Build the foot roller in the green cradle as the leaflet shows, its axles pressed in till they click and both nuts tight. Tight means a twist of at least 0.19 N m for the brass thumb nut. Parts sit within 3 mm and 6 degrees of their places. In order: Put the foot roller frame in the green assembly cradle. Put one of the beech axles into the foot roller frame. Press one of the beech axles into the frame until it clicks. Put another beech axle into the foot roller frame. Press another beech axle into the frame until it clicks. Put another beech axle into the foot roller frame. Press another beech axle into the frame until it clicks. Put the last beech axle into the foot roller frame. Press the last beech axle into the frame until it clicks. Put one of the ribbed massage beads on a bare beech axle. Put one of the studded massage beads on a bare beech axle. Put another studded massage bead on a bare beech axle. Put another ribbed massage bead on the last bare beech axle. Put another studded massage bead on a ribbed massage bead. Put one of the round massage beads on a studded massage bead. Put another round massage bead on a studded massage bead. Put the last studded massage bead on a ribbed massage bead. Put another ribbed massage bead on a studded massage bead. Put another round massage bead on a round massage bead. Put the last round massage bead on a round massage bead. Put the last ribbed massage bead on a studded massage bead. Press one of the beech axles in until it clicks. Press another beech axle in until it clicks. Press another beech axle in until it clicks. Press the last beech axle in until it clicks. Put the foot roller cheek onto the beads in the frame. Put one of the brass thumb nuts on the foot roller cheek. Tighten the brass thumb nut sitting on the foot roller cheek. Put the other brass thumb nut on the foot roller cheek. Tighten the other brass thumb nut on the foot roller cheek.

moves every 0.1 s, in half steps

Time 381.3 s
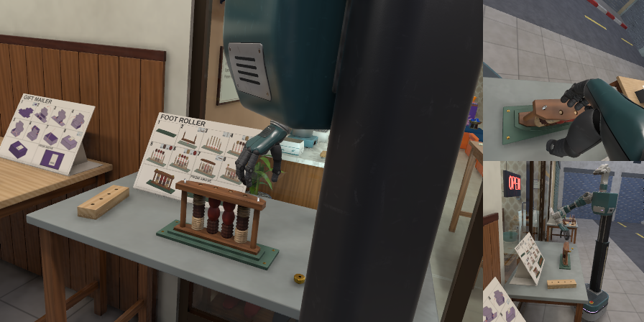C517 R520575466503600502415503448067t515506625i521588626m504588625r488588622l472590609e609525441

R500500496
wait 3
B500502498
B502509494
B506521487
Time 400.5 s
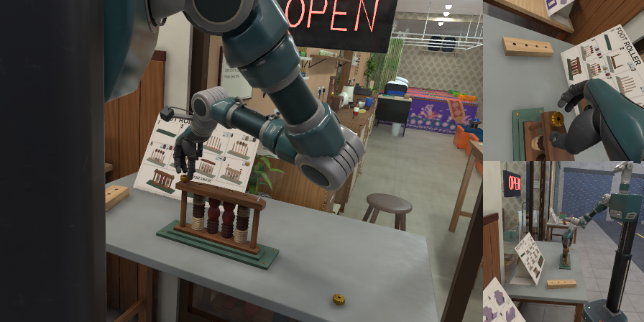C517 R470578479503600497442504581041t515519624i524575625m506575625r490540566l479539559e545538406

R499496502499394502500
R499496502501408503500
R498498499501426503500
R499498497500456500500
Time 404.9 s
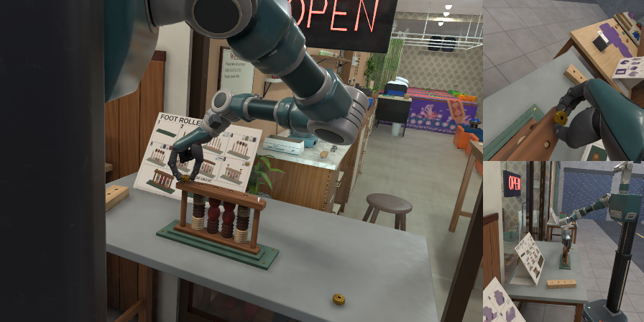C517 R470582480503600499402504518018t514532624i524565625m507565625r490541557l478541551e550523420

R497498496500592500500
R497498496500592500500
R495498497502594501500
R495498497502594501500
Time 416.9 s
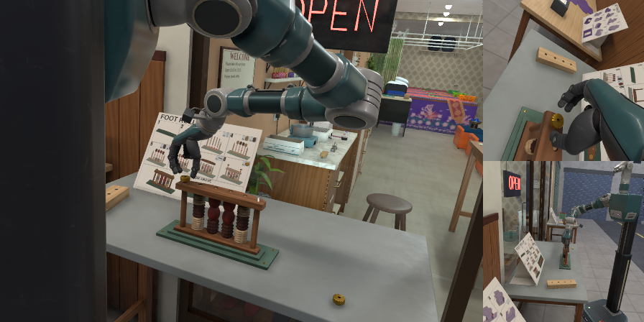C517 R470578479504600498414504551041t515519624i524575625m506575625r490540566l479539560e555515420

R501498503501418503500
R500498500502418501500
R498498499500416500500e469500536
R498498499500406500500
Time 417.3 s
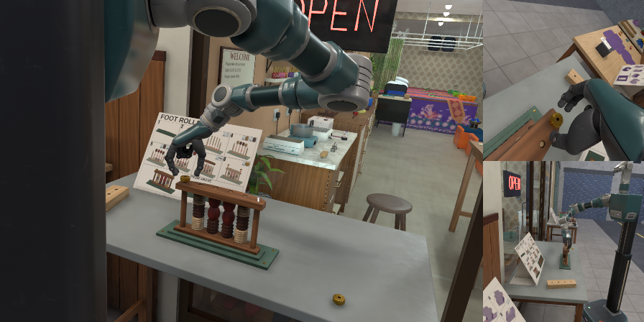C517 R470578480503600501400503495041t515519624i524575625m506575625r490540566l479539560e552508429

R497498501500392500500
R496500498500384500500e427508565
R496500498501382498500
R496500498501380498500
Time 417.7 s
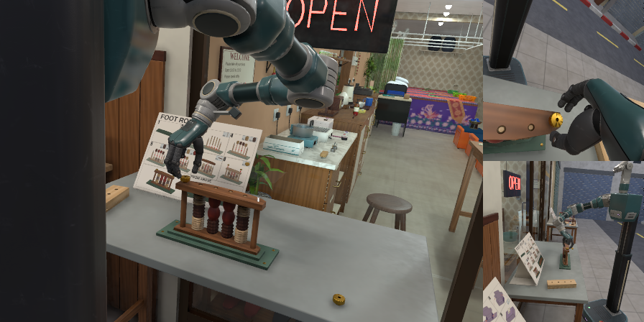C517 R470578480501600503436503424041t515519624i524575625m506575625r490540566l479539560e538510441

R497500496501380498500e413488561
R497500496501380498500
R498500499502384496500
R498500499502398496500
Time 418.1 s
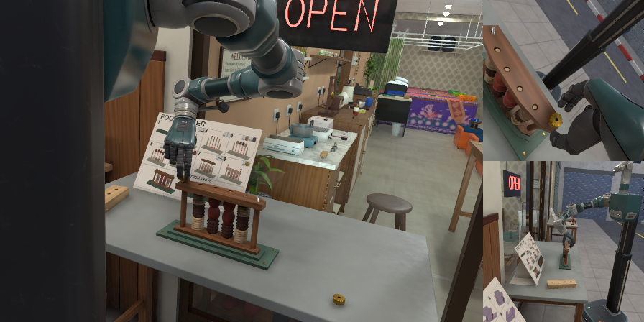C517 R470578480498600503513503401041t515519624i524575625m506575625r490540566l479539560e523507451

R498500499502416496500e458484522
R499498497502450496500
R501498498501480498500
hold
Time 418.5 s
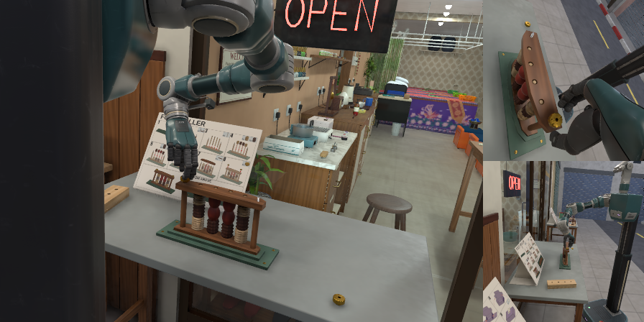C517 R470578480498600502542503409041t515519624i524575625m506575625r490540566l479539560e518505454

R498500499
R496502498t500501500i500499500m500498500
R496512498t500507500i500493500m500492500
R497522501t500511500i500489500m500488500
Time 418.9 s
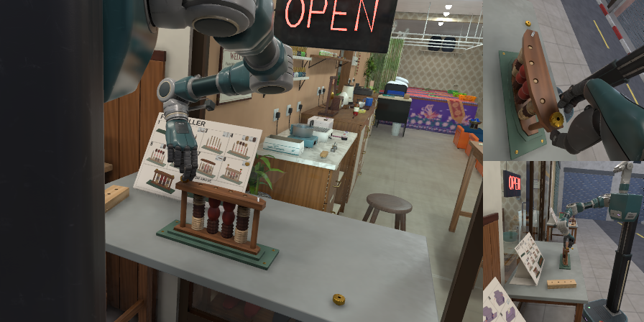C517 R470580480498600502542503409033t515522624i524571625m506570625r490540566l479539560e517506454

R499520502t500511500i500489500m500490500
Rt500503500i500496500m500495500
Rt500502500i500502500m500501500
Ri500499499m500498499
Rt501507498i499495499m500495498r500500498l500500498
R499500497500502500500t501508498i499494499m500494498r500500497
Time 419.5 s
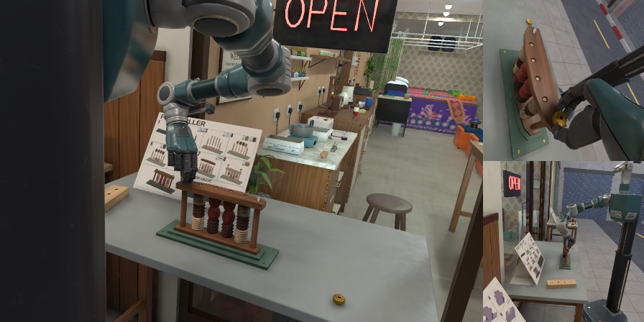C517 R470582481498600502542503409020t515530624i524565625m506564625r490540566l479539559e516507454

R499498497500520500500l501500497
R497498496500544500500i499495499r500500497
R498498499500568500500t501508498r500500497l501501497
R499498497500582500500m500495499e537510482
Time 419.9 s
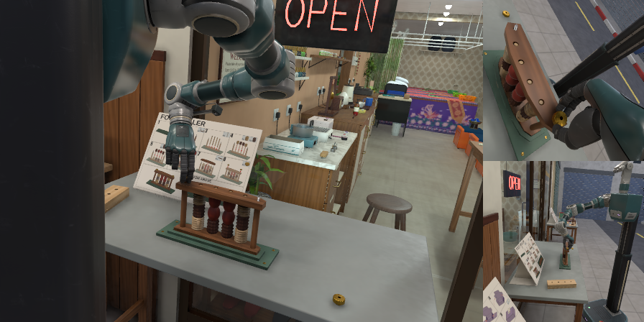C517 R470582481499600503523503403019t515530624i524564625m506564625r490540562l479539556e520509452

R499498497500590500500r500500497l500500498
R499498497500592500500t501509498i499495499m499494498r500500497l500500498
R501498498500592500500t501511497i499494498m499493497l500500498
R501498498500592500500t501512496r500501498l500501498e564504460
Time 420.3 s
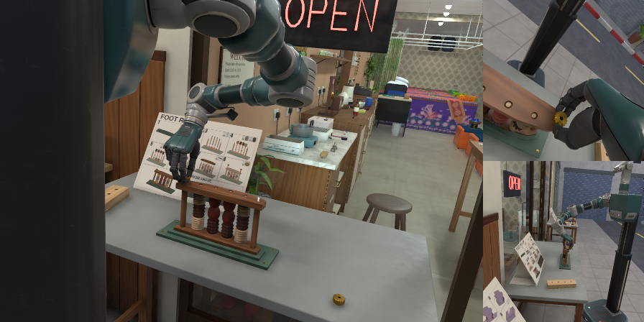C517 R470582481502600502453503412019t515530624i523564625m506563625r491540559l479540553e531511445

R499498497500592500500i499494498
R499496497502592501500t502512497r499501499l500501499
R500496496501592503500r499501499l500501499
R500496496501592503500e561492447
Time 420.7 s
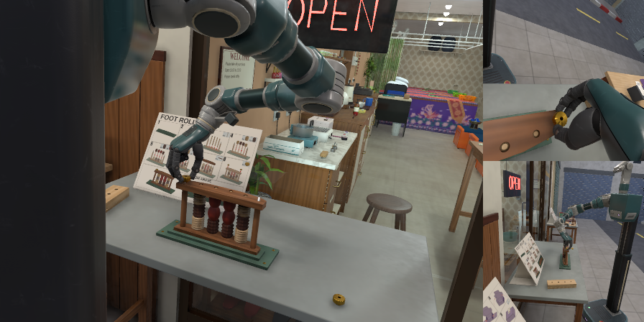C517 R470582480503600501409503459018t514530624i523564625m506563625r490541557l479541552e544512435

R500496496500592500500
R498498495500590500500r500501499
R498498495502588501500
R496498494502584501500e529516454
